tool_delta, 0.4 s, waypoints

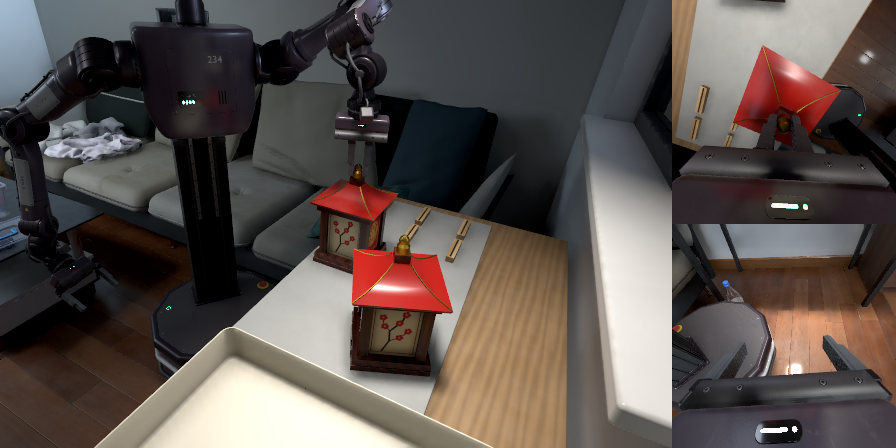R -669 815 931, 77 57 -27, -32 0 -95, 110. L 67 335 833, 0 100 0, -100 0 9, 20. Base. Camera 1338, 3 50 87, 100 -5 0

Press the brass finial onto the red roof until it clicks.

R500500500 L499500505500500500515 B500500500
